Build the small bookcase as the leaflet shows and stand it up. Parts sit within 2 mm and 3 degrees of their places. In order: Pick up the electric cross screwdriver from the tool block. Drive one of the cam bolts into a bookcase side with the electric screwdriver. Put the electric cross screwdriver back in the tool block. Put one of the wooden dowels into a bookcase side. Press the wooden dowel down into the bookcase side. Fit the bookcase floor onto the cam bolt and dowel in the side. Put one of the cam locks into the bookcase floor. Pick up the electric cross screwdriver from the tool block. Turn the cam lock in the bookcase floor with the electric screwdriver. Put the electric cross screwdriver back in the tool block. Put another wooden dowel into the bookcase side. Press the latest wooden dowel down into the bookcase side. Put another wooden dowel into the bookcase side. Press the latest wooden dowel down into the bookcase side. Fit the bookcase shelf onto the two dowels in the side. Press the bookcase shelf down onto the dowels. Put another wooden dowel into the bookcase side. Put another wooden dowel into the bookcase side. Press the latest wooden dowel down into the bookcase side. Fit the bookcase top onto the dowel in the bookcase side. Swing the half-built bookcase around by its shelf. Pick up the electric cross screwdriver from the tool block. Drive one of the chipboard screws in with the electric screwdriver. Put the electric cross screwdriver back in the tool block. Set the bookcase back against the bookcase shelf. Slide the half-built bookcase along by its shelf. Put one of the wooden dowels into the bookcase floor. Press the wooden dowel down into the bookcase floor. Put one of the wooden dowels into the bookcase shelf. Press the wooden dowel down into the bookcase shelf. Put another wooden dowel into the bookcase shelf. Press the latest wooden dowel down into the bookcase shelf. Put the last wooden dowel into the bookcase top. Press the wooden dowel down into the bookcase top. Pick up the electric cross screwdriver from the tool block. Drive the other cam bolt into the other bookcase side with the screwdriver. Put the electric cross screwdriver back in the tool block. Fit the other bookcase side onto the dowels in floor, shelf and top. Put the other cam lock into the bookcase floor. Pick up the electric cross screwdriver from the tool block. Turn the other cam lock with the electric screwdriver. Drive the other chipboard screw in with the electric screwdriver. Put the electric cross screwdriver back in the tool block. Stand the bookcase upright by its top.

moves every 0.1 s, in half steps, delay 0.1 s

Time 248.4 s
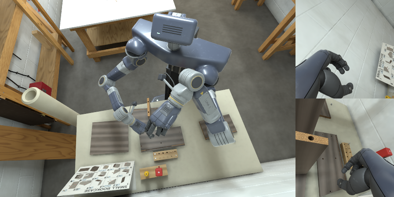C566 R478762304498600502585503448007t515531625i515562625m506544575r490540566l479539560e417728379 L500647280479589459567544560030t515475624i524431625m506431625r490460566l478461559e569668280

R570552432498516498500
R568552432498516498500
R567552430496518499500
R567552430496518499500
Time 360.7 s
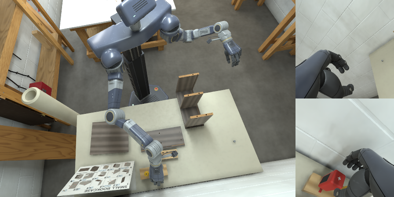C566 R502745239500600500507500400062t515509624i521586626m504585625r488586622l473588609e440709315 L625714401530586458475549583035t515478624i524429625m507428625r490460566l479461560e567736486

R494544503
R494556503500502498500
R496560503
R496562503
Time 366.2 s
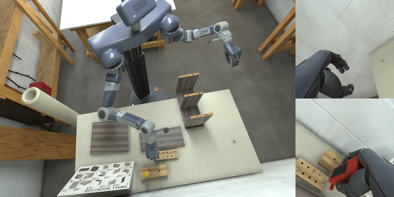C566 R495758269499600498515498401035t516523624i526572625m506574625r488562620l473568609e420726326 L625714401530586458475549583035t515478624i524429625m507428625r490460566l479461560e568736486

Rt508550473i494468488r500504501
hold
hold
R494508501500500502500r500501500
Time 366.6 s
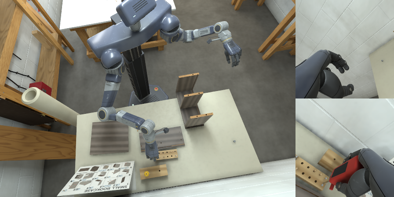C566 R495758269499600498515498401035t517523624i521573625m505574625r488562620l473568609e420726326 L625714401530586458475549583035t515478624i524429625m507428625r490460566l479461560e568736486

R490518499
R490518499500500502500
R494514501
R498510502
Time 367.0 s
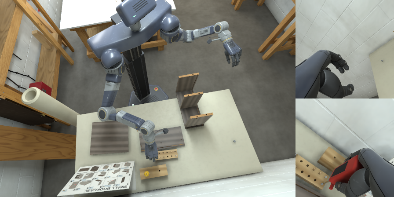C566 R494761268498600498515499401035t518523624i520573625m505573625r488561620l473568609e420728327 L625714401530586458475549583035t515478624i524429625m507428625r490460566l479461560e568736486

R498508502
Rt504549474m500481494
R498506502
hold
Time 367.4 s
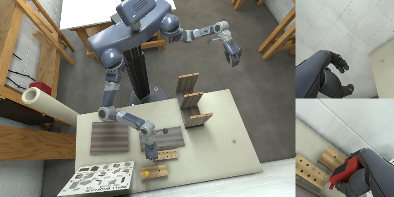C566 R494762268498600498515498401035t518523624i520573625m504573625r488561620l473568609e420728327 L625714401530586458475549583035t515478624i524429625m507428625r490460566l479461560e568736486

hold
hold
R498506502500500500500
hold
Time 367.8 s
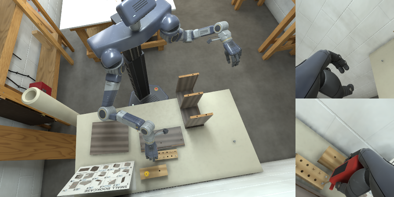C566 R494762269498600498515498401035t517523624i520573625m504573625r488561620l473568609e420728327 L625714401530586458475549583035t515478624i524429625m507428625r490460566l479461560e568736485

R498496502
R498474500
R498462502t503549474
R499460504
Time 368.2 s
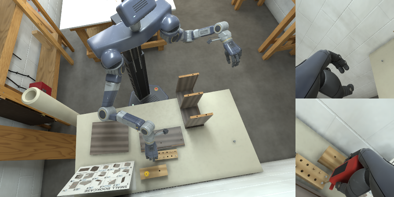C566 R494760268498600498515498401035t517523624i520573625m504573625r488561620l473568609e420727326 L625714401530586458475549583035t515478624i524429625m507428625r490460566l479461560e568736486

R498456502e502476484
R498454500r501500501e502474484
R498468500e503482490
R498488502
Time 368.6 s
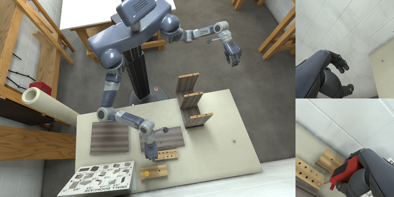C566 R494752268498600498515498401035t516523624i520573625m504574625r488562620l473568609e420723324 L625714401530586458475549583035t515478624i524429625m507428625r490460566l479461560e568736486

Rr500504501
hold
R498498502
R498512502r501501500
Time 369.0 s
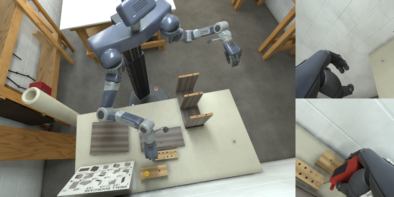C566 R494752269498600498515498401035t515523624i520573625m504574625r487562621l473568609e420723324 L625714401530586458475549583035t515478624i524429625m507428625r490460566l479461560e567736486

R500528502500500498500
R498534502502500498500
R500534502501500496500r501500500
R500528502
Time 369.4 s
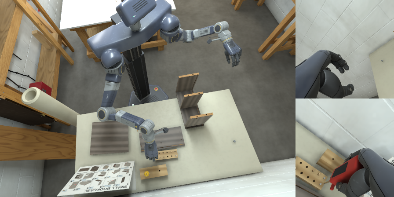C566 R494758269499600499515499401035t515523624i520573625m504574626r488562620l473568609e420727327 L625714401530586458475549583035t515478624i524429625m507428625r490460566l479461560e567736486

R498520502
R498514502
R498512502
hold
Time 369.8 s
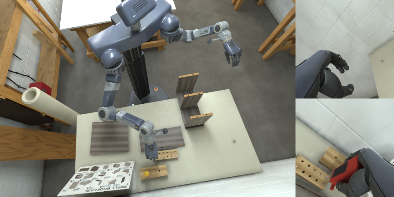C566 R494762269500600498515498401035t515523624i520573625m504574625r488562620l473568609e420729328 L625714401530586458475549583035t515478624i524429625m507428625r490460566l479461560e567736486

hold
hold
R498506502
hold
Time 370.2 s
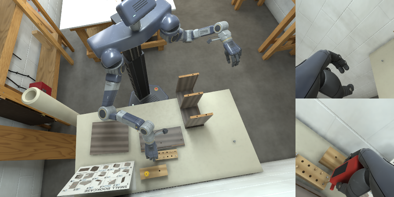C566 R494763269500600498515498401035t515523624i520573625m504574625r488562620l473568609e420729328 L625714401530586458475549583035t515478624i524429625m507428625r490460566l479461560e568736485

R498500502
R496490503e499490492
R498476502
R498464500
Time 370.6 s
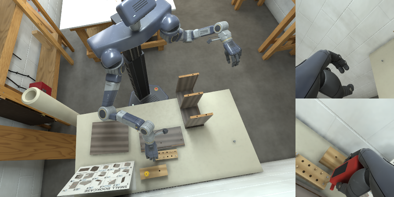C566 R494762269500600499515499401035t515523624i520573625m504574626r488562620l473568609e419728327 L625714401530586458475549583035t515478624i524429625m507428625r490460566l479461560e568736486

R498458502
R498454502
R498456502
R498474502
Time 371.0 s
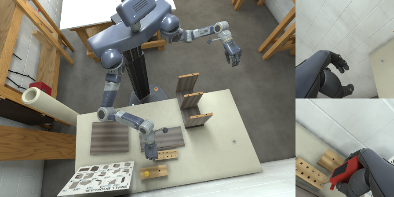C566 R494753269500600499515499401035t515523624i520573625m504574626r488562620l473568609e420725325 L625714401530586458475549583035t515478624i524429625m507428625r490460566l479461560e568736486

hold
hold
hold
hold
R488474514499492504500 L478486503t500502500i500497500m500497500
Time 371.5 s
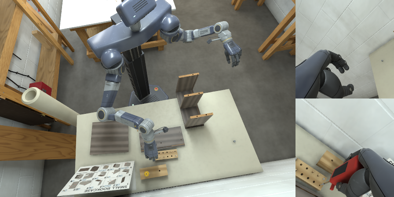C566 R494752269500600499515499401035t515523624i520573625m504574626r488562620l473568609e420724324 L625714401530586458475549583035t515478624i524429625m507428625r490460566l479461560e568736486

R477448527497484506500e475476495 L456472504e501502494
R469426538493478509500e465466495 L438458504t500502500m500498500e505504489
R461416543493474511500e463464495 L426452504e509496495
R460412546493472511500e463462495 L424450504e517492492
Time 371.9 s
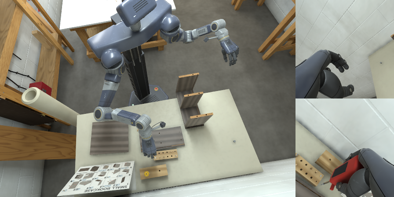C566 R489740275495600495528497404035t515523624i520573625m504574626r488562620l473568609e413718324 L615707401530586458475550583039t515480624i524426625m507426626r490460566l479461560e568736485

R462412547494470513500t504549475m500480493r501499500e465458497 L424450504e524484495
R464414547494470513500e469456496 L426450504
R463416543493472511500e471456498 L430454505
R469428538493478511500e477460497 L440462506
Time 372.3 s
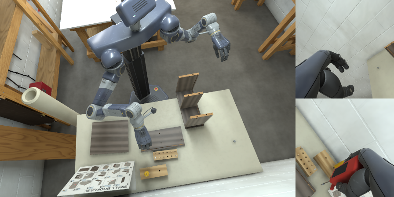C566 R481722284488598488549495413035t515523624i520573625m504574625r488562620l473568609e406710324 L599696402530586458475550583040t515480624i524426625m507426626r490460566l479461560e573730486

R476444529495482509500e486468498 L454472504
R486468516e492482499 L476484501
hold
hold
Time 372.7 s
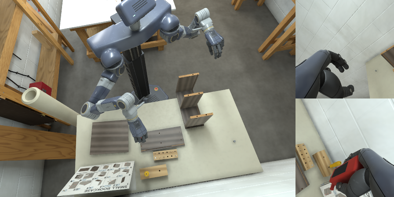C566 R476712289484597483558495419035t515523624i520573625m504574625r488562620l473568609e403705323 L591691402530586458475550583040t515480624i524426625m507426626r490460566l479461560e575725487

hold
hold
R499496504
R499496506 L499498506
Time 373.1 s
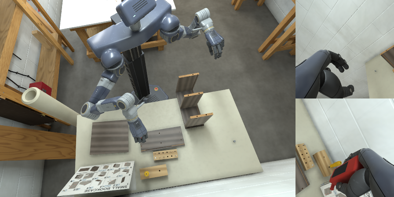C566 R477713289484597484558496418035t515523624i520573625m504574625r488562620l473568609e403705323 L591692402530586458476549583040t515480624i524426625m507426626r490460566l479461560e575726487

L501498506
hold
hold
hold
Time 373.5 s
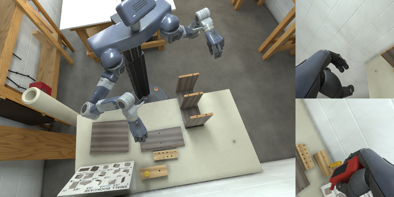C566 R477713289484597484558496418035t515523624i520573625m504574625r488562620l473568609e403705323 L591691403530586458475549583040t515480624i524426625m507426626r490460566l479461560e575726488

B499502499
B497507496
B494514492
B491521489
B488528485
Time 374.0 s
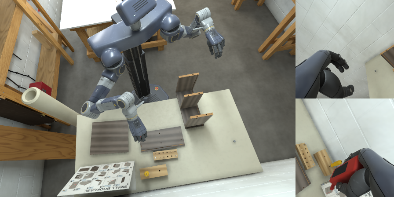C566 R476713292484597484556496417035t515523624i520573625m504574625r488562620l473568609e404705330 L592691403529586458477549584040t515480624i524426625m507426626r490460566l479461560e579726490

B486535481
B484542477
R503496504 B481547475
B479552472
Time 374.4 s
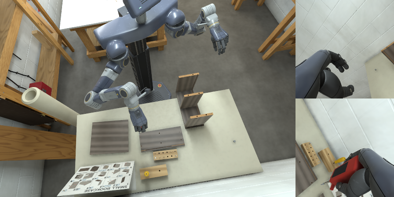C566 R477713307483597485551496414035t515523624i520573625m504574625r488562620l473568609e408705350 L601691411526586456482549585040t515480624i524426625m507426626r490460566l479461560e594726499

B478556470
B477559468
B475562466
B475564465
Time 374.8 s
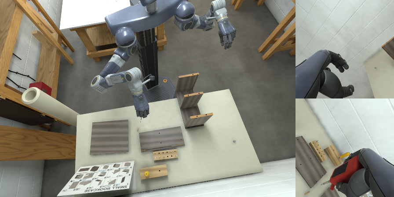C566 R481712330482597487543496410035t515523624i520573625m504574625r488562620l473568609e416705380 L613691422522586453490549586040t515480624i524426625m507426626r490460566l479461560e615726509

B475565464
B475565465
B474565465
B475564466
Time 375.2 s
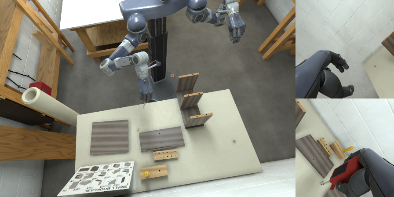C566 R487712354480597489533496406035t515523624i520573625m504574625r488562620l473568609e428705411 L629691431517586451500550587040t515480624i524426625m507426626r490460566l479461560e640726519

B476561467
B477558468
B478554470
B480550473
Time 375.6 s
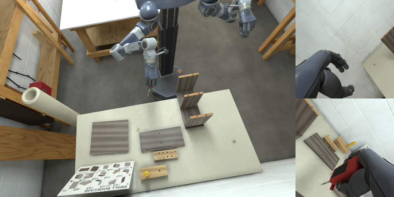C566 R496712377479597491523495403035t515523624i520573625m504574625r488562620l473568609e442705439 L645691439512586450508550586040t515480624i524426625m507426626r490460566l479461560e664726524

B482544476
B485538479
B487532483
B490525486
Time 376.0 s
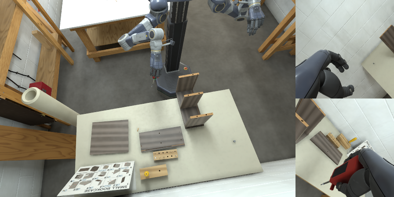C566 R503712392479597492516495401035t515523624i520573625m504574625r488562620l473568609e453705456 L656692444508586449514550586040t515480624i524426625m507426626r490460566l479461560e680726527

B492518490
B495511494
hold
hold
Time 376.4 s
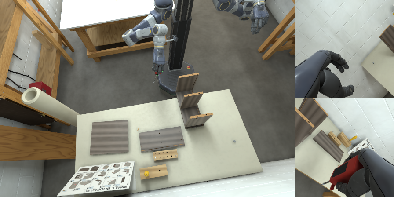C566 R506712398478597493514495401035t515523624i520573625m504574625r488562620l473568609e456705461 L660692445507586449517550585040t515480624i524426625m507426626r490460566l479461560e685725528

hold
hold
hold
hold
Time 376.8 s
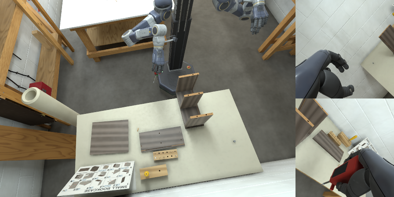C566 R505713397479597493514496401035t515523624i520573625m504574625r488562620l473568609e456705461 L659691445507586449517549585040t515480624i524426625m507426626r490460566l479461560e684726528

hold
hold
hold
L498500502
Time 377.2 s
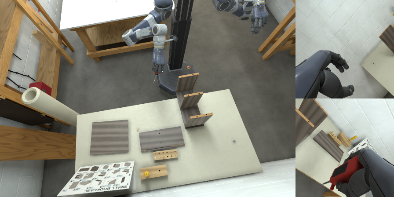C566 R506712397479597493514496401035t515523624i520573625m504574625r488562620l473568609e456705461 L660691445507586449517550585040t515480624i524426625m507426626r490460566l479461560e684726528

R501504504t503549475i500468488m501480492e500506498 L501506504e500506500
R501514504e500516498 L501516504e500516500
R501524504e502526498 L501526504e502526498
R500534502t506549476r500497498e502536498 L500536502e502536498
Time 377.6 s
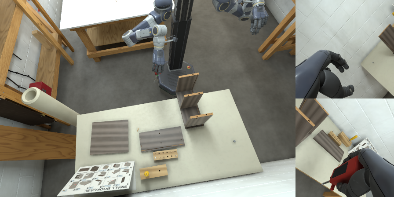C566 R506715397479597493514496401035t512523624i525572625m505575626r488563621l473568609e456709461 L660694445507586449517550585040t515480624i524426625m507426626r490460566l479461560e684729528

R500542502i495469489r500495498e500544500 L500544502e498546498
R500550502t508549476r501493497e500548502 L500552502e492556499
R498546502e500546502 L498548502e494550501
R498538502e500540500 L499540504e500540500
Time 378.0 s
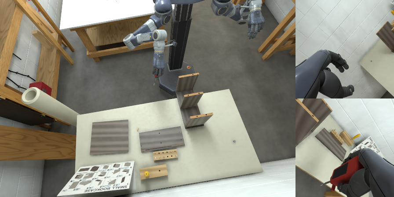C566 R506726397479597493514496401035t512523624i521572625m505574625r488562620l473568609e456719462 L660705445507586449517550585040t515480624i524426625m507426626r490460566l479461560e683740528

R501534504e502538498 L501538504e502538500
R501538504t508549475r501496499e502540498 L500540502e500542498
R500536502e502538498 L500538502e502538498
R500536502e500538498 L498538502e502538498
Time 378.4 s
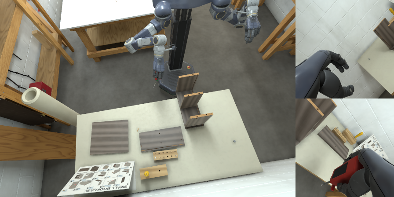C566 R506735397479597493514496401035t514523624i521573626m505574625r488561620l473568609e456728462 L660714445507586449517550585040t515480624i524426625m507426626r490460566l479461560e683749528

R500534502r501500500e500536498 L499538504e502538500
R501536504e500538498 L501538504e502540500
R500538502e502540498 L500538502e502540498
R500538502e502540498 L500540502e500540498
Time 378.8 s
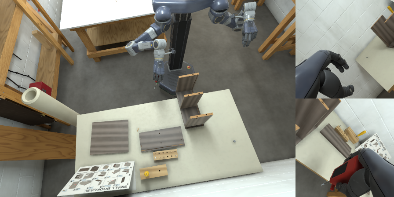C566 R506743397479597493514496401035t515523624i521573626m504573625r488561620l473568609e456737462 L660722445507586449517550585040t515480624i524426625m507426626r490460566l479461560e683758528

R500536502e500538498 L500540502e500538500
R501536504e500538498 L500540502e502540500
R500538502e500540498 L499540504e502542498
R500540502e502542498 L499540504e500542498
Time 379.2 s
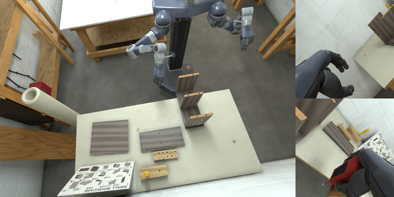C566 R506752397479597493514496401035t515523624i521573626m504573625r488561620l473568609e456746462 L660732445507586449517550585040t515480624i524426625m507426626r490460566l479461560e683767528

R500536502e502540498 L500538502e502538500
R501530504e499534496 L500534502e506532499
R500522502e499528494 L500526502e510524497
R500512502 L500514502e508514497
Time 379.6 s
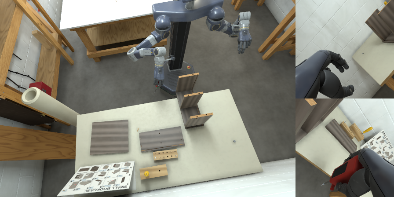C566 R506761397479597493514496401035t515523624i521573626m504573625r488561620l473568609e456754461 L660740445507586449517549585040t515480624i524426625m507426626r490460566l479461560e684774528

hold
hold
L501500480
L504500455
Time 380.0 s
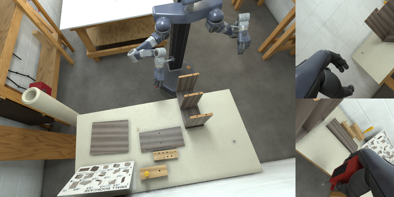C566 R506762397479597493514495401035t515523624i521573626m504573625r488561620l473568609e456755461 L660741445507586449517550585040t515480624i524426625m507426626r490460566l479461560e685774527

L503500435
L504500427
L505500435
L504500451e506488471
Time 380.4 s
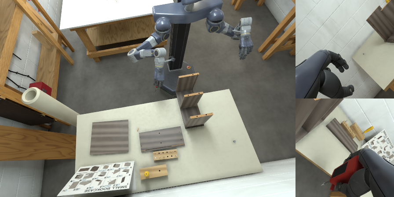C566 R506762397479597493514496401035t515523624i521573626m504573625r488561620l473568609e456755461 L661741430507586449517549586040t515480624i524426625m507426626r490460566l479461560e688771516

L501500476
hold
L500498502
hold
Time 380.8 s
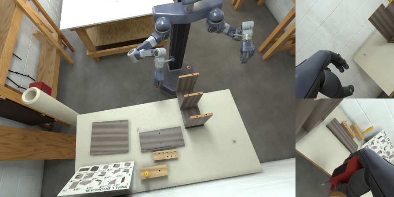C566 R506762397479597493514496401035t515523624i521573626m504573625r488561620l473568609e456755461 L661741425507586449517549585040t515480624i524426625m507426626r490460566l479461560e688770515

R496500503500500502500 L496496503
R482518500497500510500 L475484497494500501500
R466538501495502521500 L448470491488500504500
R454554500494502529500 L425458486486498504500
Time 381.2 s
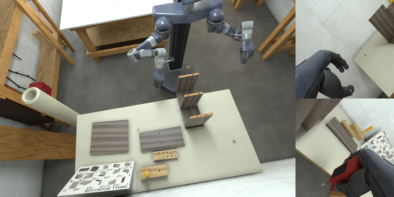C566 R503765397473596492514495401035t515523624i521573626m504573625r488561620l473568609e455756464 L657739424506584447516552584040t515480624i524426625m507426626r490460566l479461560e689768511

R448562501492502533500 L413450483484498504500
R452560504491502536500e485516540 L409448482483498506500e510448426
R463552509489500538500e486508532 L411448482481498507500e502442421
R471542510489500538500e491504523 L411448482481498507500e494438412
